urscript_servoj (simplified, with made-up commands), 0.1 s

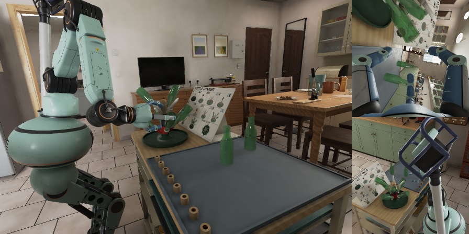R joints 82 50 110 -91 -85 47, 253 -434 185, 96 12 -25, 27 -43 86, 86, tips 0 -51 146, 44 26 146, -44 26 146. Torso joints 232. Base. Camera -122 -1000 344, 59 77 -23, 78 -62 -6
servoj([1.4346, 0.8694, 1.9138, -1.5821, -1.4855, 0.8125])
rq_move(102)
set_thumb([0.000, -0.051, 0.146])
set_index([0.044, 0.026, 0.146])
set_middle([-0.044, 0.026, 0.146])
set_torso([0.232])
set_base([0.000, 0.000, 0.0000])

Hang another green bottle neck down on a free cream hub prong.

servoj([1.4364, 0.8992, 1.8622, -1.5348, -1.4574, 0.6784])
set_thumb([0.000, -0.051, 0.147])
set_middle([-0.044, 0.026, 0.147])
